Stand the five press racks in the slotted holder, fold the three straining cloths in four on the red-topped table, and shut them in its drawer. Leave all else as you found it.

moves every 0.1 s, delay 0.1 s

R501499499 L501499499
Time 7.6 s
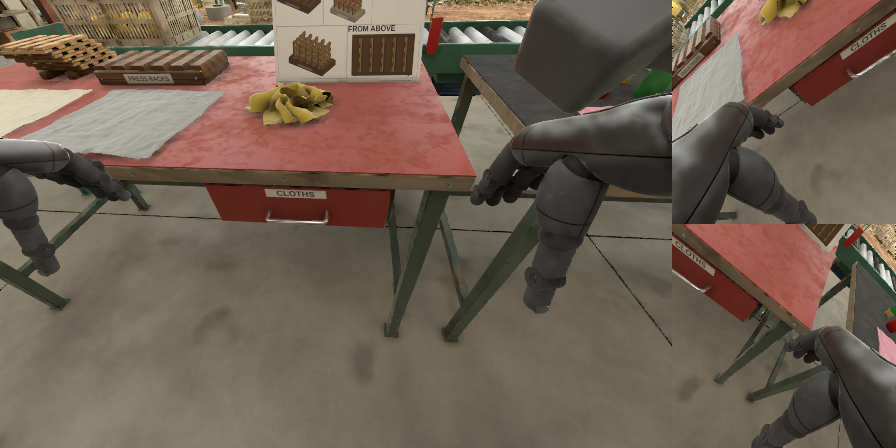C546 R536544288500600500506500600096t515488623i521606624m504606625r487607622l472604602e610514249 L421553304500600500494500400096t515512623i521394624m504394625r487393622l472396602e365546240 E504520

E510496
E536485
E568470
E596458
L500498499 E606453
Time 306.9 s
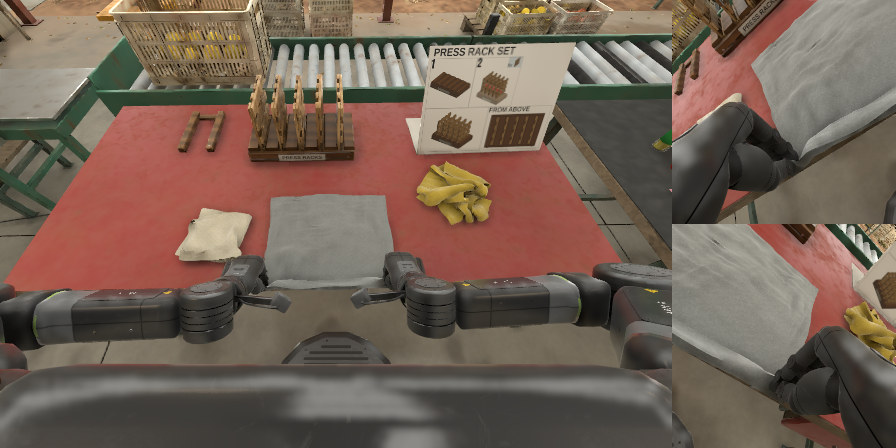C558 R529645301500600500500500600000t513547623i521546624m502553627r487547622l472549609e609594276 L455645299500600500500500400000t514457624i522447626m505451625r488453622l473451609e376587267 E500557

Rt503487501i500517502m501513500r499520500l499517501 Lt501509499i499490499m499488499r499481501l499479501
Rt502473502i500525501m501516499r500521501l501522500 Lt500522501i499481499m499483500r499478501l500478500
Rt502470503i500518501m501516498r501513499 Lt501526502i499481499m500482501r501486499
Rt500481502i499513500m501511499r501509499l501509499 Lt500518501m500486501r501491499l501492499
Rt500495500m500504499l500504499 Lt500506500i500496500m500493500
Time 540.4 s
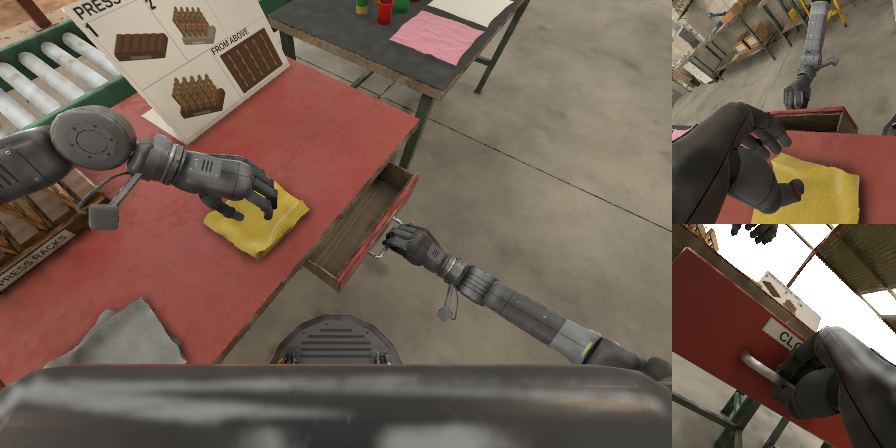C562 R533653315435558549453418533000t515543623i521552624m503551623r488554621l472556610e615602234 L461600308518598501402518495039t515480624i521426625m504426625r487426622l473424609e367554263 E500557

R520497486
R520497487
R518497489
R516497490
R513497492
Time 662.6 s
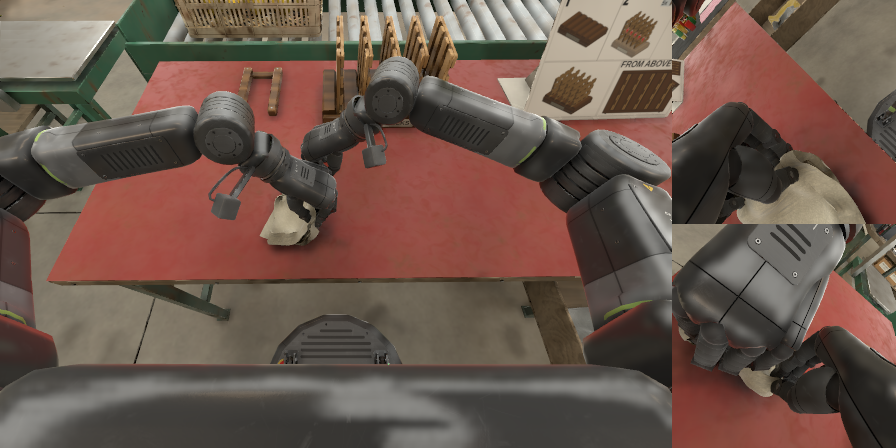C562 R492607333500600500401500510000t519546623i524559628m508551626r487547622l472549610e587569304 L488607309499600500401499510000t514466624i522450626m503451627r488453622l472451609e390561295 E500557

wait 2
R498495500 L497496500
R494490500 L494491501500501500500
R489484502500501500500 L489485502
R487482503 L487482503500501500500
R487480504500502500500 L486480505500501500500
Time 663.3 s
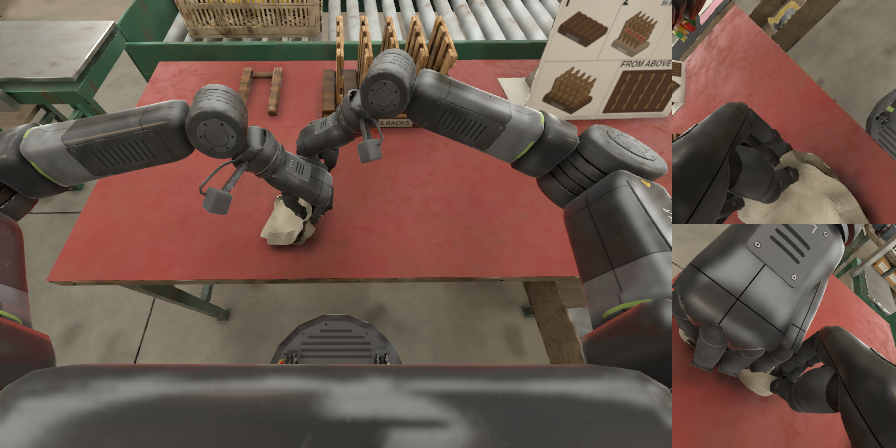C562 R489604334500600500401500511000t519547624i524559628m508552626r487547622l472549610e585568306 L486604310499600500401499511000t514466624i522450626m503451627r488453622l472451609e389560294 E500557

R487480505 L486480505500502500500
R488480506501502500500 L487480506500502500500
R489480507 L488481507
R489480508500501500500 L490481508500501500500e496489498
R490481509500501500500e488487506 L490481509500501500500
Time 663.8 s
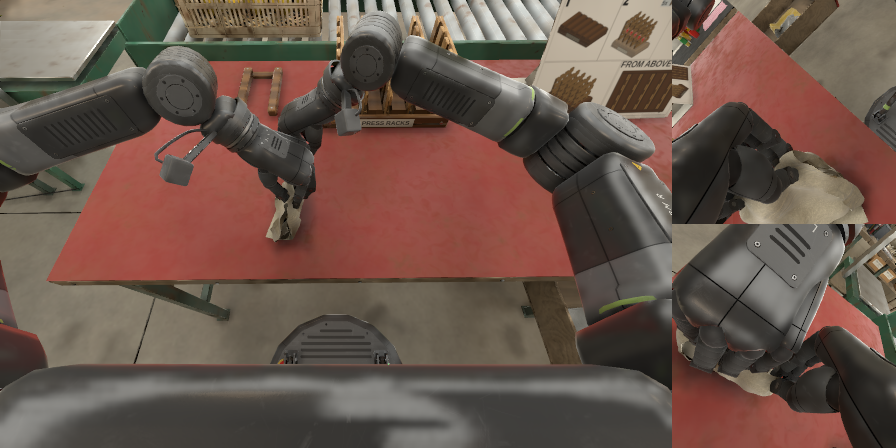C562 R483594337500600500401500513000t519547624i524559628m508552626r487547622l472549610e578562310 L479594313500600500401500514000t514466624i522450626m503451627r488453622l472451609e385556291 E500557

R491481509e489486505 L491481509
R492481510 L491481511500501500500
R492481511500501500500 L492482512
R492482513 L492482514500501500500
R493482514 L493482514
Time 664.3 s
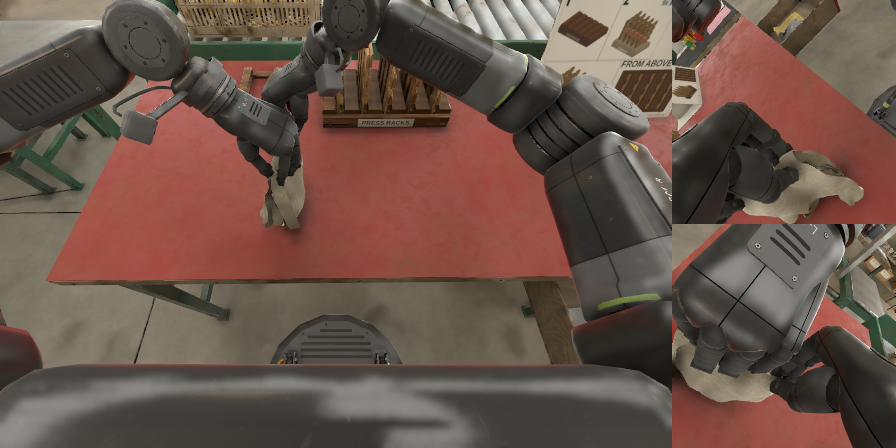C562 R478585342500600500401500515000t519547624i524559628m508552626r487547622l472549610e571556312 L474585319500600500401500515000t514466624i522450626m503451627r488453622l472451609e384551290 E500557

R493482514501501501500 L493482514500501501500
R495484512 L495485512
R497489509 L498489509500501500500
R500494505 L500494504
L500497501
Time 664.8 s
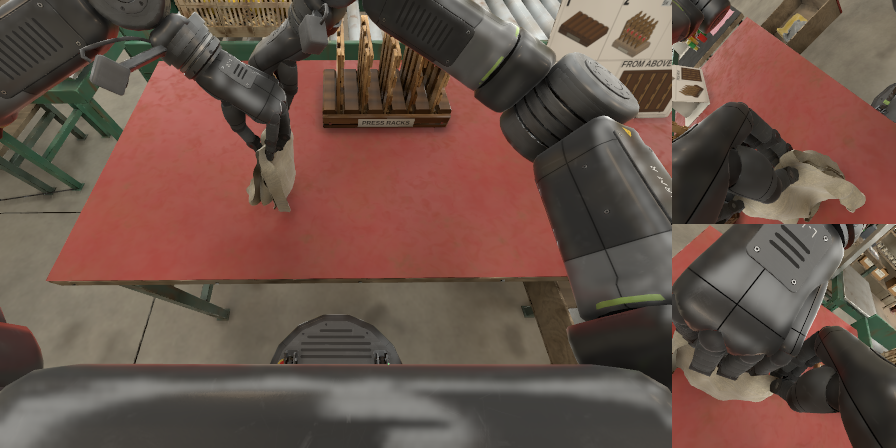C562 R475577349500600500401500516000t519547624i524559628m508552626r487547622l472549610e565551314 L471578326500600499401500517000t514466624i522450626m503451627r488453622l472451609e385548292 E500557

hold
hold
L501499499
hold
hold
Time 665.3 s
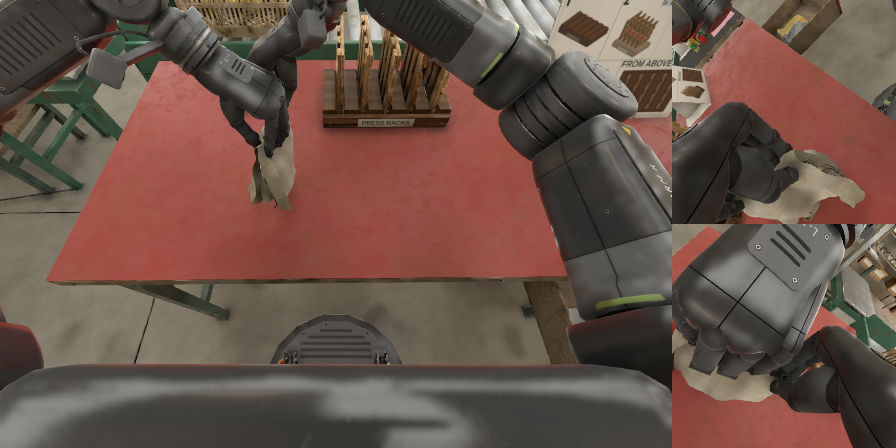C562 R474577350500600501401500516000t519547624i524559628m508552626r487547622l472549610e565551314 L470577326500600500401500517000t514466624i522450626m503451627r488453622l472451609e386548292 E500557

R502499499 L502499499
hold
hold
hold
L501499499
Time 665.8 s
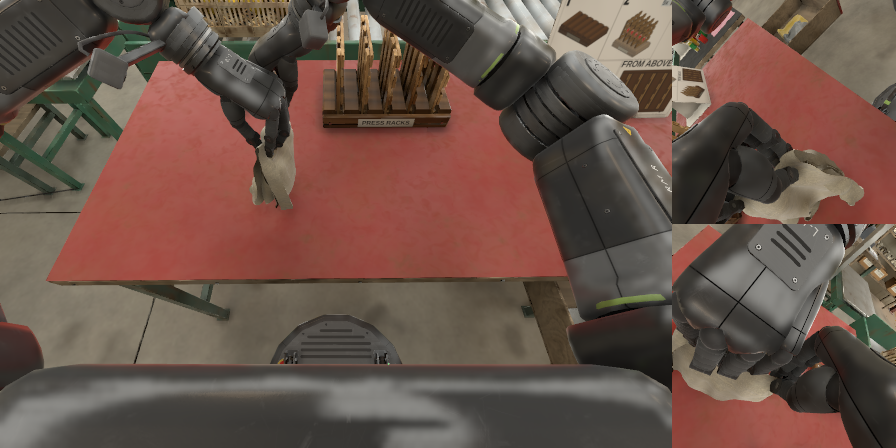C562 R475577350500600501401500516000t519547624i524559628m508552626r487547622l472549610e565551314 L471577326500600500401500517000t514466624i522450626m503451627r488453622l472451609e386548292 E500557

hold
hold
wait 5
B501499498
B502498492
B504496484
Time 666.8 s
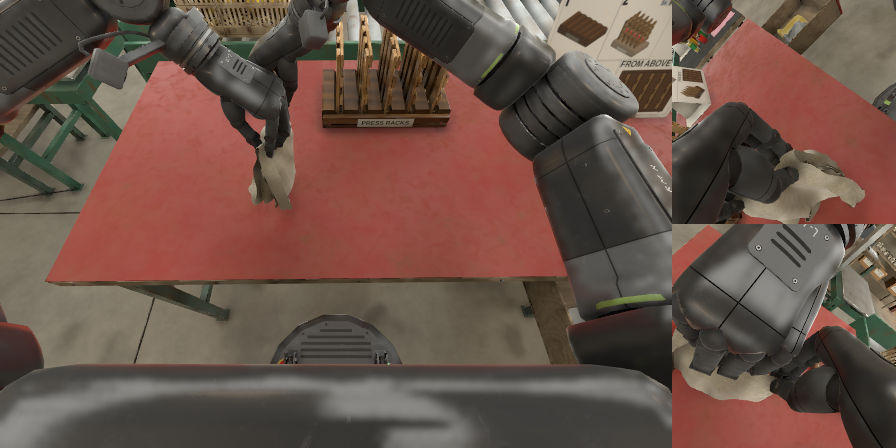C562 R475577350500600501401500516000t519547624i524559628m508552626r487547622l472549610e565551314 L471577326500600500401500517000t514466624i522450626m503451627r488453622l472451609e386548292 E500557

R502499500 B506493476
B508491469
B510489462
B512487456
B513486450
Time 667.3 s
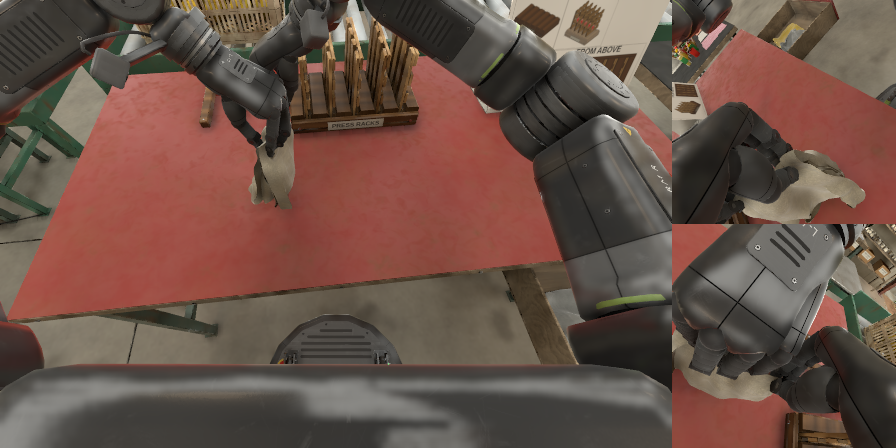C562 R475577350500600501401500516000t519547624i524559628m508552626r487547622l472549610e563551314 L471577326500600500401500517000t514466624i522450626m503451627r488453622l472451609e384548290 E500557

L501499499 B514484444
B516482438
B517481434
B518479429
B519478425
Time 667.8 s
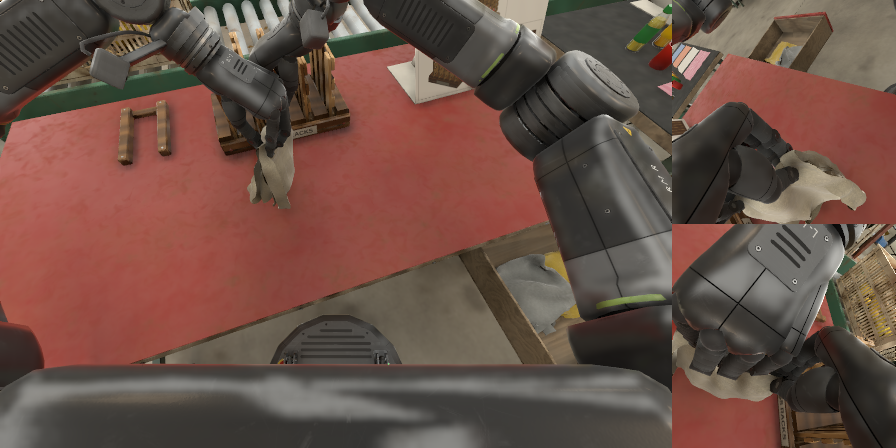C562 R475577350500600501401500516000t519547623i524560628m508552626r487547622l472549610e562551315 L471577326500600500401500517000t515466624i522450626m503451627r488453622l472451609e383548288 E500557

Ri495466484 B519477423
B520477421
B520476419
B521475416
B520475417
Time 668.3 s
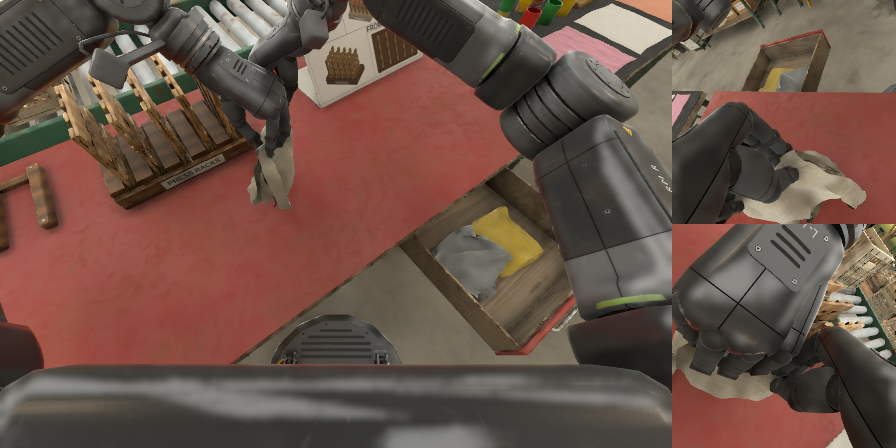C562 R475577350500600501401500516000t519547623i523560628m508551626r487547622l472549610e561551315 L471577326500600499401500517000t515465624i522450626m503451627r488453622l472451609e383548287 E500557

B521476417
B520476418
B520476420
B520477422
B519478424
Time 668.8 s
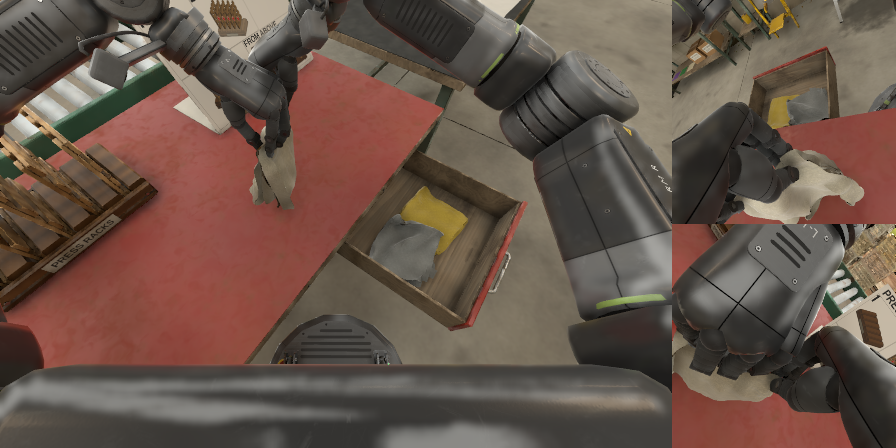C562 R475577350500600501401500516000t519547623i523560628m508551626r487547622l472549610e561551314 L471577326500600499401500517000t515465624i522450626m503451627r488453622l472451609e383548287 E500557

B517479429
B517480432
B516482437
B515484443
B513485449
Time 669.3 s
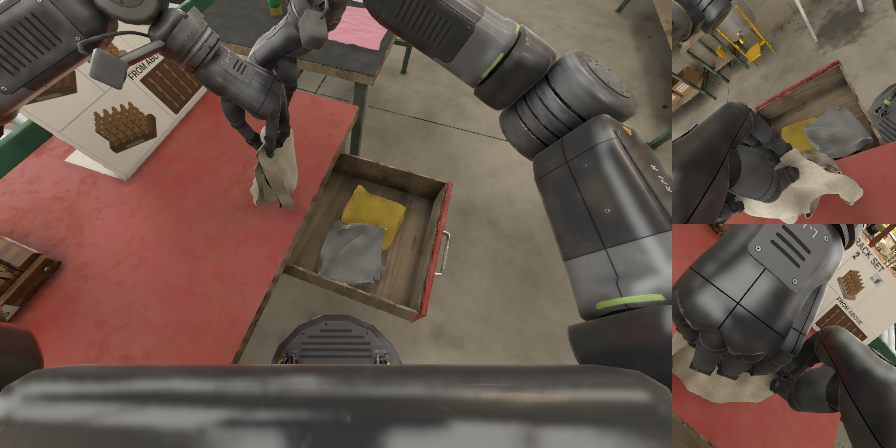C562 R475577350500600500401500516000t520548623i523560628m508551626r487547622l472549610e562551314 L471577326500600499401500517000t515465624i522450626m503451627r488453622l472451609e383548289 E500557

B512487455
B510489461
B508491468
B506493475
B505495483
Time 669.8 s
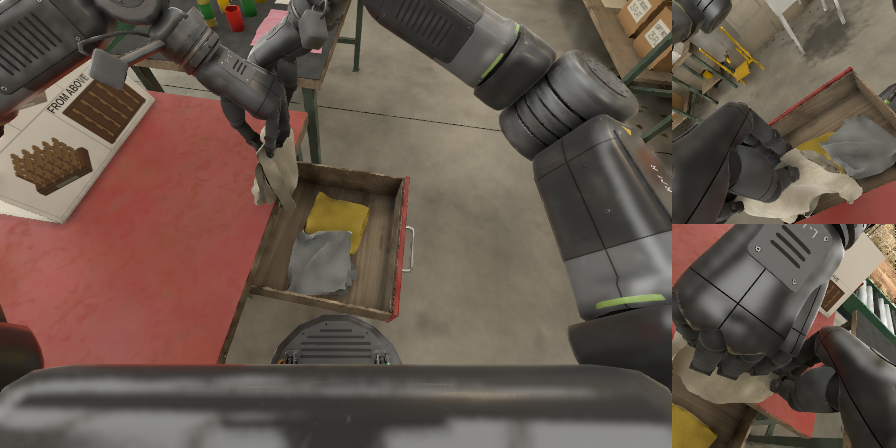C562 R474577349500600500401500516000t520548623i523560628m508551626r487547622l472549610e563551314 L471577326500600499401500517000t516465624i522450626m503451627r488453622l472451609e384548291 E500557

B503497490
hold
hold
hold
hold
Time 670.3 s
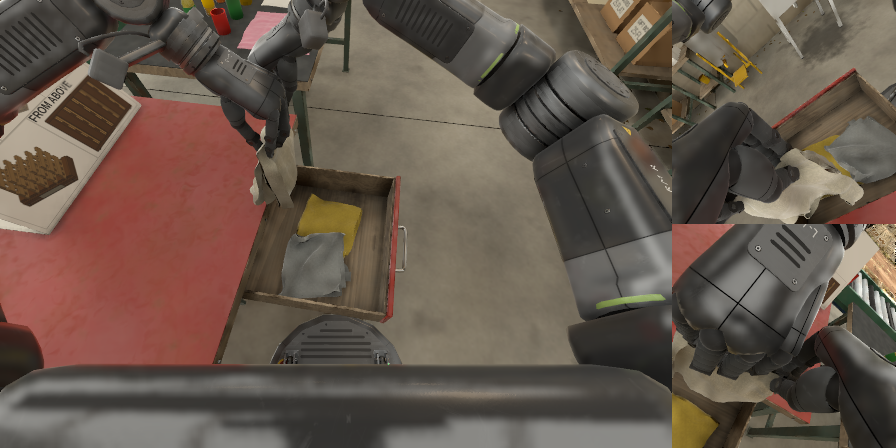C562 R475577350500600501401500516000t520548623i523560628m508551626r487547622l472549610e565551314 L471577326500600500401500517000t516465624i522450626m503451627r488453622l472451609e386548292 E500557

hold
hold
hold
hold
hold
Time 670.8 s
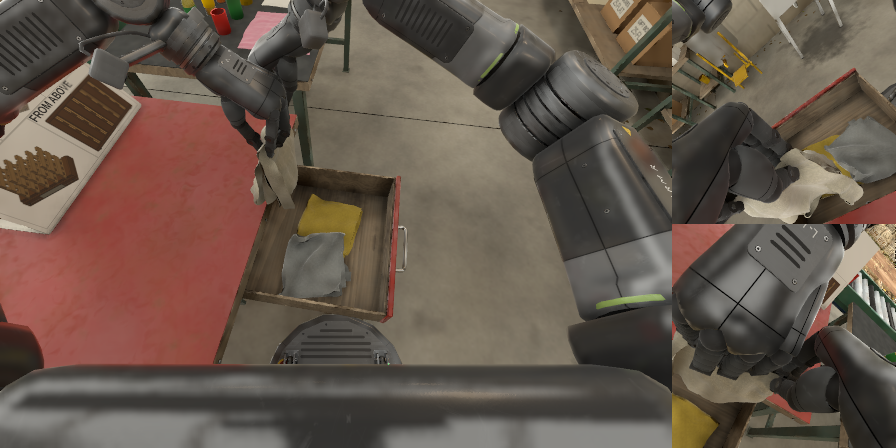C562 R475577350500600501401500516000t520548623i523560628m508551626r487547622l472549610e565551314 L471577326500600499401500517000t516465624i522450626m503451627r488453622l472451609e386548292 E500557

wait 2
R501504499 L501504499
R500510498 L500510498
R500517497 L500517497
R499521497 L499521496
R499524497 L499523496
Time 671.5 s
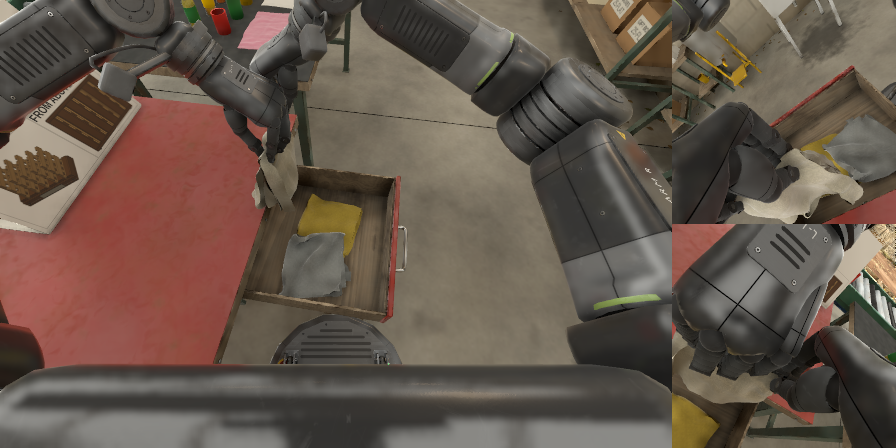C562 R474581349500600501401500516000t520548623i523560628m508551626r487547622l472549610e565553314 L470581326500600500401500517000t516465624i522450626m503451627r488453622l472451609e385550292 E500557

R499525497 L499524497
R500525497 L500524497501499500500
R499524498 L499524498
R499524499 L499524499
R499525499 L499524499e499507497
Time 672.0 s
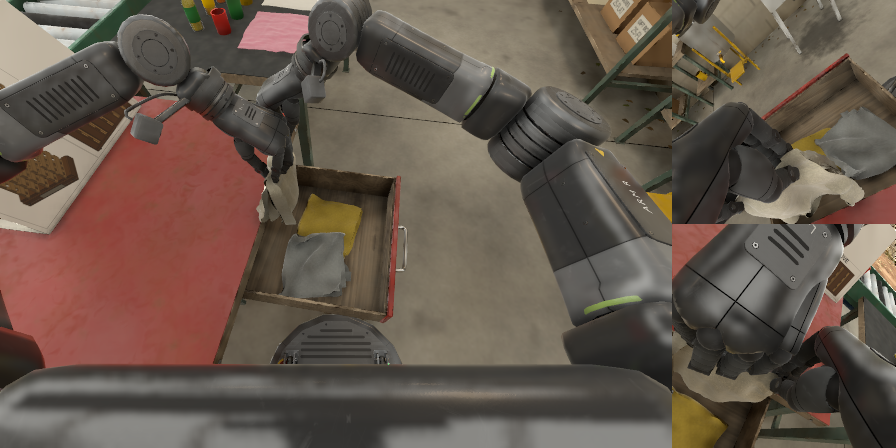C562 R473594349500600501401500516000t520548623i523560628m508551626r487547622l472549610e566561313 L470594325500600500401500516000t516465624i522450626m503451627r488453622l472451609e383556289 E500557

R499525499500500500500 L499524499
R499524499 L499524499
R499524499 L499525499
R499523500e498509498 L499523500
R499519500 L499518499
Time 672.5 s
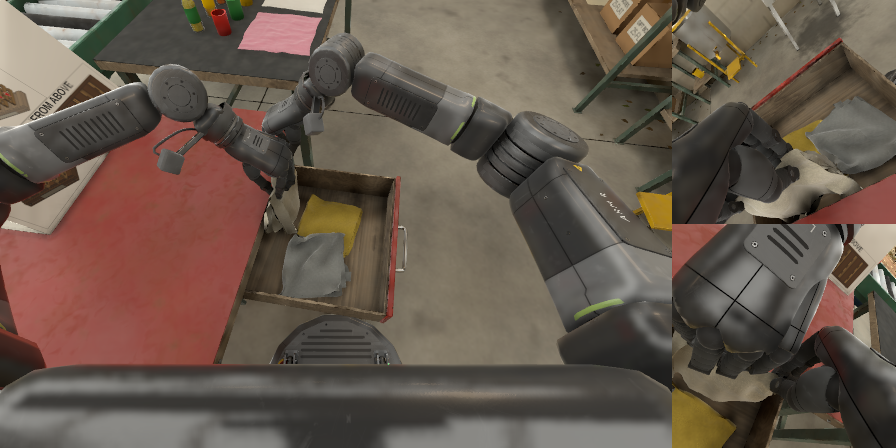C562 R472608349500600500401500516000t520548623i523560628m508551626r487547622l472549610e565568311 L469608325500600500401500516000t516465624i522450626m503451627r488453622l472451609e383561287 E500557

R500513499 L500513499
R500506498 L500507499
hold
hold
R501499500
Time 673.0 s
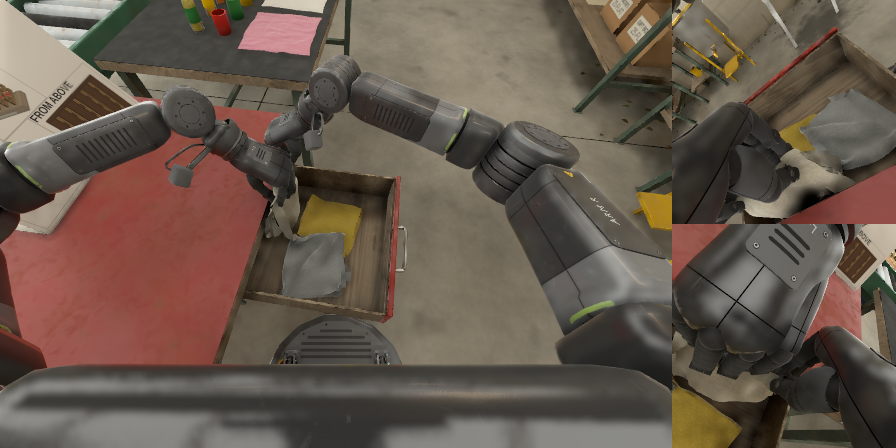C562 R472614349500600500401500516000t520548623i523560628m508551626r487547622l472549610e564571311 L468614325500600500401500516000t516465624i522450626m503451627r488453622l472451609e383564287 E500557

hold
hold
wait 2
R504498498 L505498498
R508497498 L508498498500500501500
R513497498500500501500 L513497498
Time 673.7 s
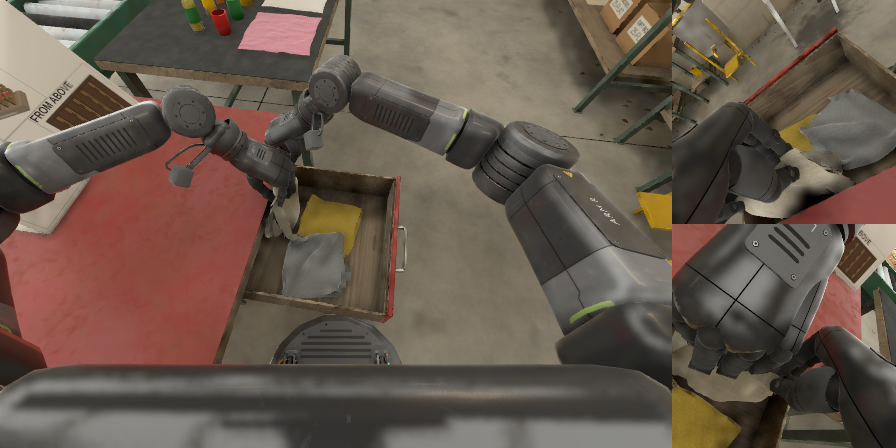C562 R472614349500600500401500516000t520548623i523560628m508551626r487547622l472549610e565571311 L468614325500600500401500516000t516465624i522450626m503451627r488453622l472451609e383564287 E500557

R516498497 L515497497500500501500
R517499497500500501500 L517498497500500501500
R516499497500500501500 L517499496500500502500
R515501497500500502500 L516501497
R516503496500500502500 L515503497e510499510
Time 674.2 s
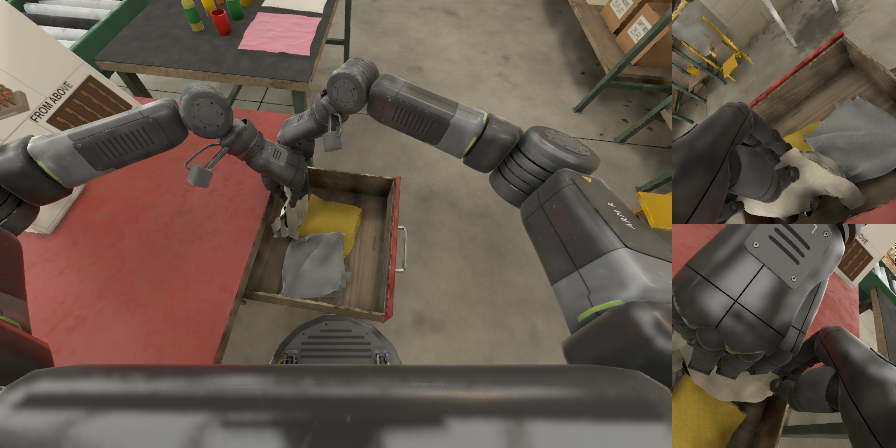C562 R479613348498600501401498516000t520548623i523560628m508551626r487547622l472549610e572572309 L475613324498600500401498516000t516465624i522450626m503451627r488453622l472451609e387564291 E500557

R515506496500500502500 L515506497501500502500
R514507497500500502500 L514507497
R512506498 L512506497
R509505498500500501500 L508506498500500501500
R505503498 L504503498
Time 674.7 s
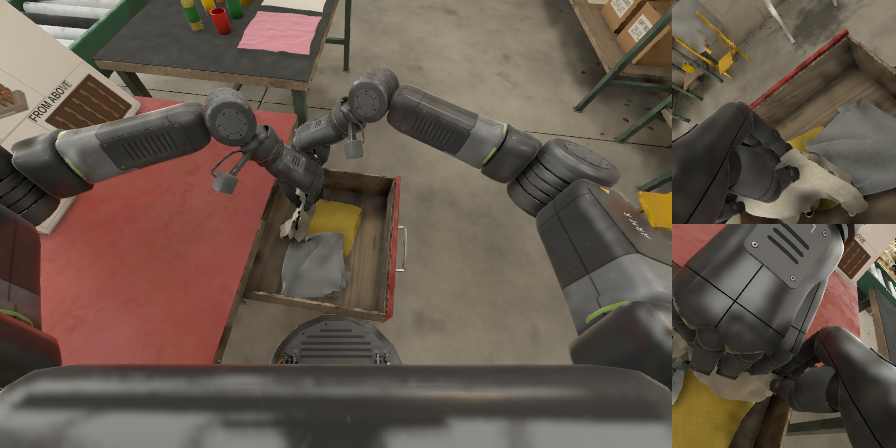C562 R486616347495600500401495516000t520548623i523560628m508551626r487547622l472549610e579575306 L482616323495600501401495516000t516465624i522450626m503451627r488453622l472451609e392564295 E500557

hold
R500499499
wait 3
L501499499
R502500499 L503500499
R505501499 L505501499
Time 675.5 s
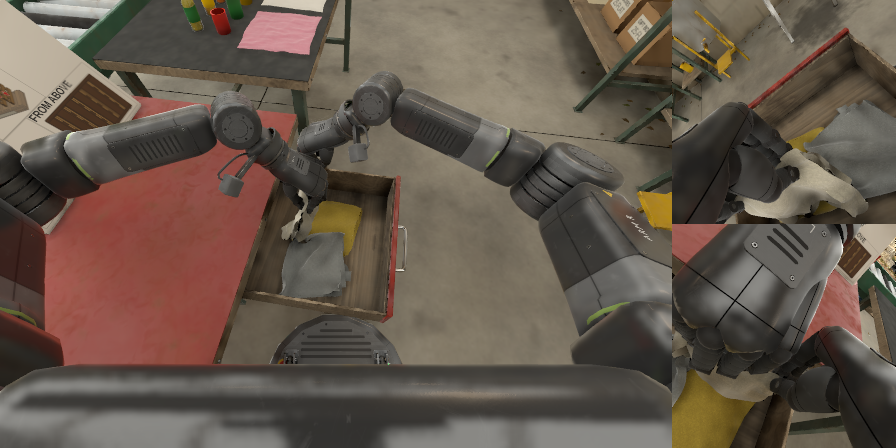C562 R487617346495600500401495516000t520548623i523560628m508551626r487547622l472549610e580575305 L483617323495600501401495516000t516465624i522450626m503451627r488453622l472451609e393565296 E500557

R506502498500500501500 L506502498500500501500
R506502498 L506502498
R506503498 L506502498
R506502499 L505502498
R505502498501500501500 L505502498500501501500
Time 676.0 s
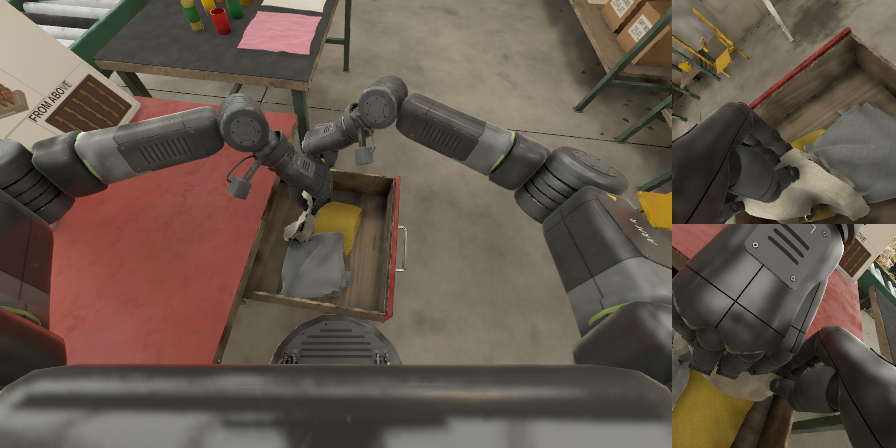C562 R489619346494600500401494516000t520548623i523560628m508551626r487547622l472549610e582576304 L486619322494600501401494516000t516465624i522450626m503451627r488453622l472451609e395566297 E500557

R505502498 L505503498
R506503498 L506503499501500501500
R506502499 L506502499
R505502499500500501500 L505502498
R505502499 L505502498500500501500
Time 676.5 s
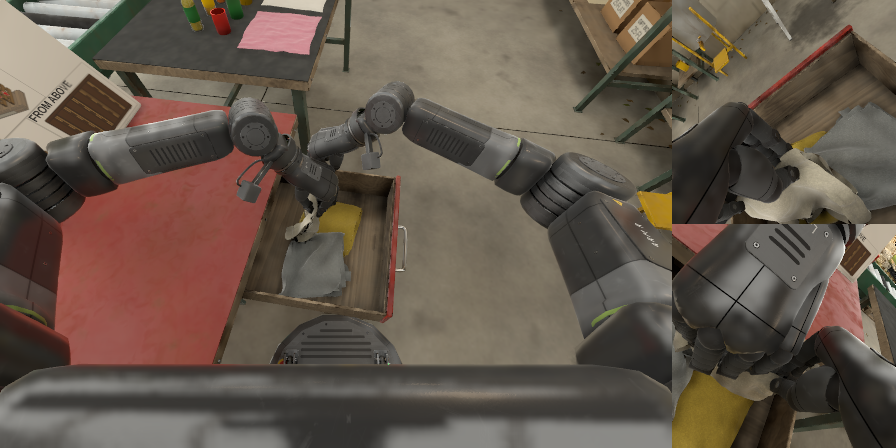C562 R492621346493600501401493515000t520548623i523560628m508551626r487547622l472549610e585578302 L488620322493600501402493516000t516465624i522450626m503451627r488453622l472451609e397567299 E500557

R505503498e505499498 L505503498
R505503498 L505503499
R505503498500500501500 L505503498
R505503498 L505503498500500501500
R505502499 L505503498
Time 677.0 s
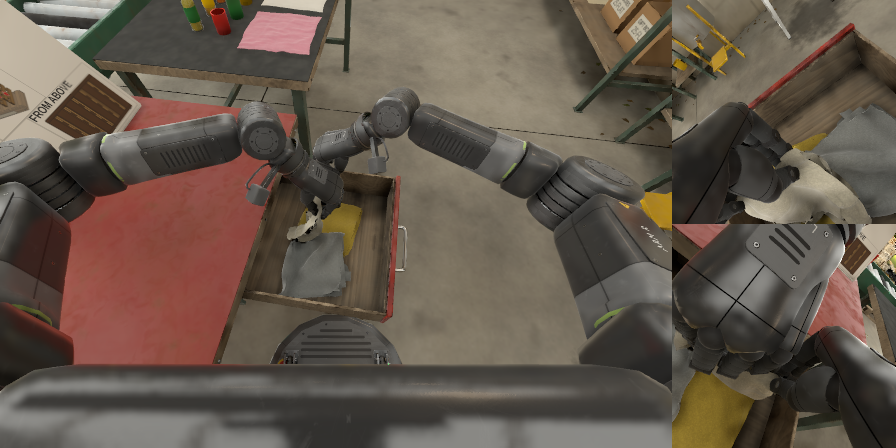C562 R494623345492600501402492515000t520548623i523560628m508551626r487547622l472549610e587578301 L490622322492600501402492516000t516465624i522450626m503451627r488453622l472451609e399568300 E500557

R505502499 L505503499
R505503499 L505503498
R504503498501500501500 L504503498
R504503498 L504503498501500501500
R504503498 L504503499
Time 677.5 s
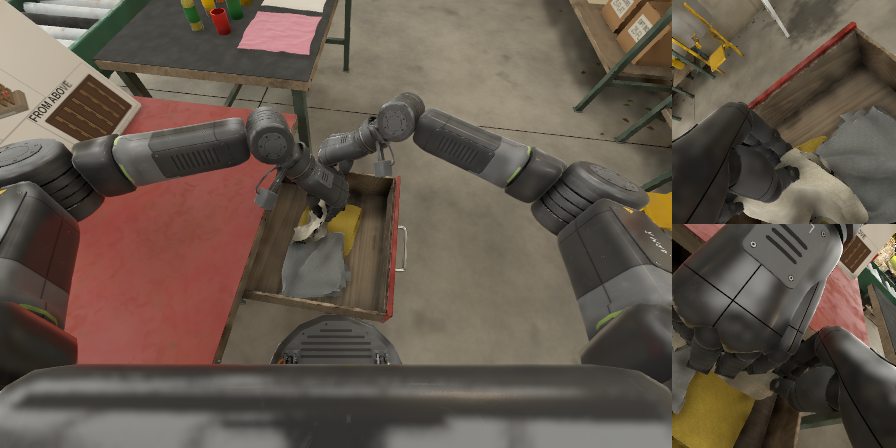C562 R497624345491600501402491515000t520548623i523560628m508551626r487547622l472549610e589579299 L493625321491600501402491516000t516465624i522450626m503451627r488453622l472451609e401569301 E500557

R505503499 L505502499
R505504499 L505503499
R505504499 L505503498
R504504498500501501500 L504504498500500501500
R504503498 L504503498
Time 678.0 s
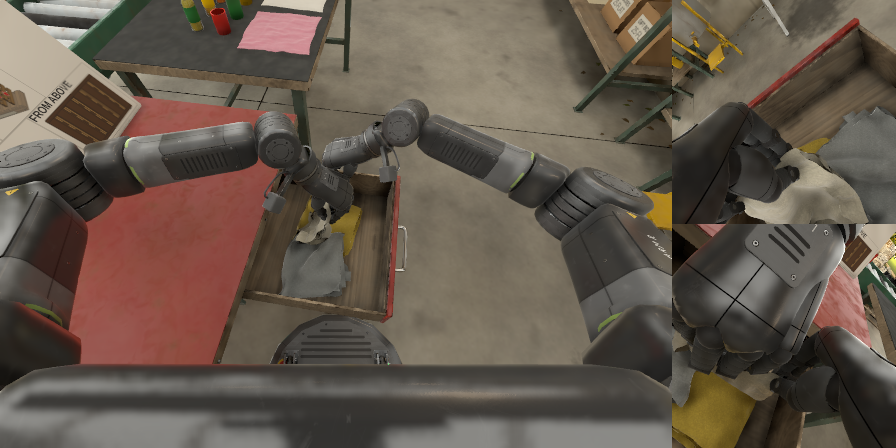C562 R499627345490600502402490515000t520548623i523560628m508551626r487547622l472549610e591580298 L495627321490600502402490516000t516465624i522450626m503451627r488453622l472451609e404570302 E500557

R504503498500500501500 L504503498
R504503499 L504503498
R504503499 L504504499
R504503499 L504504499
R504503498 L503504498500500501500
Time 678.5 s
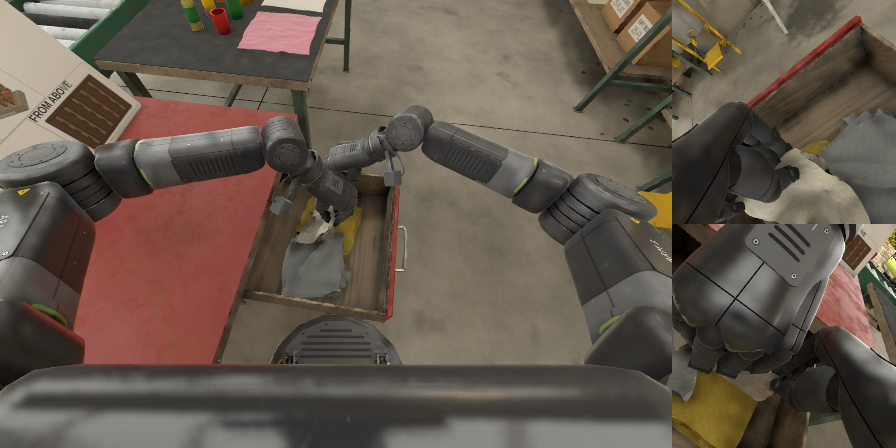C562 R501629344489599502402489515000t520548623i523560628m508551626r487547622l472549610e592582296 L497629320489599502402489516000t516465624i522450626m503451627r488453622l472451609e406571303 E500557

R504504498500500501500 L503504498
R504504498 L504503499
R504504499 L504503499
R504503499 L504503499501501501500
R503503499 L504504498
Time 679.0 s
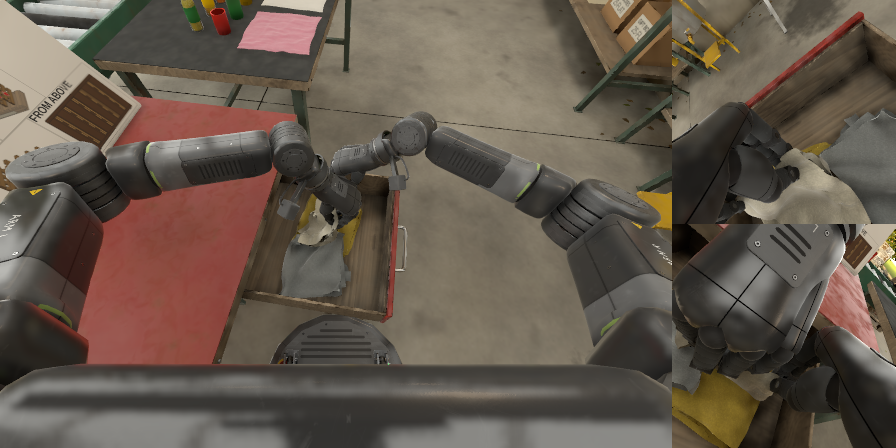C562 R503631344488599502402488515000t520548623i523560628m508551626r487547622l472549610e594583295 L499631320488599501402488516000t516465624i522450626m503451627r488453622l472451609e408572303 E500557

R503503499 L504503498
R504504499500500501500 L504504498
R504504498 L504504499
R504503498 L504504499
R504503499 L503503499500500501500
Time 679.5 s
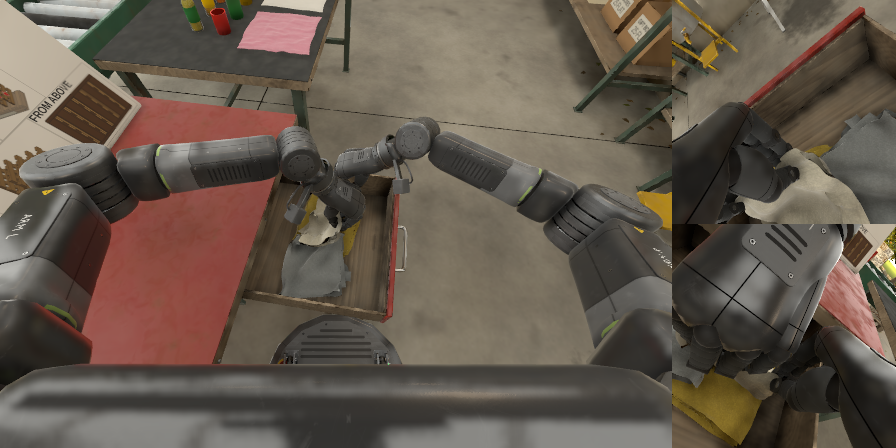C562 R505634344487599501402487515000t520548623i523560628m508551626r487547622l472549610e595584293 L501634320488599502402487516000t516465624i522450626m503451627r488453622l472451609e410574304 E500557

R504503499501500501500 L503504498e505498503
R503504498 L504504498
R503504498 L504503498
R503504498 L503503499
R504503499 L503504499500500501500
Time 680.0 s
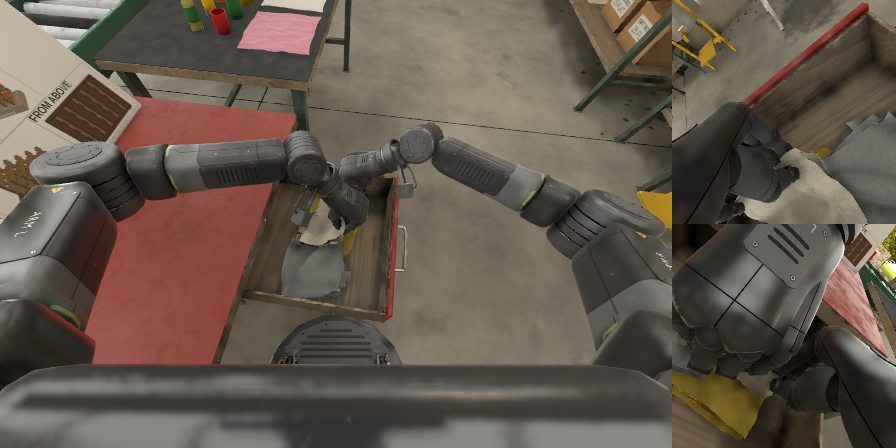C562 R507636343486599502402486515000t520548623i523560628m508551626r487547622l472549610e596585292 L503636319487599502402487516000t516465624i522450626m503451627r488453622l472451609e412574305 E500557

R504503499 L503504499
R504504499500500501500 L504504498
R503504499 L504504498
R503504499 L503504498501500501500
R503504499 L503504499
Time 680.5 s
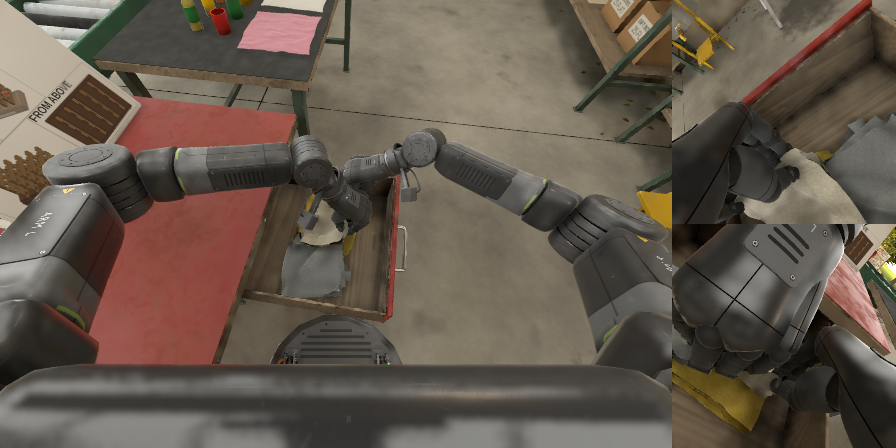C562 R509639343486599502402485515000t520548623i523560628m508551626r487547622l472549610e597586290 L505639319486599502402486516000t516465624i522450626m503451627r488453622l472451609e415575305 E500557

R504504498 L503504499
R503504498501501501500 L503504499
R503504499 L503503499
R503504499500500501500 L504503498500500501500
R503503499 L503504498
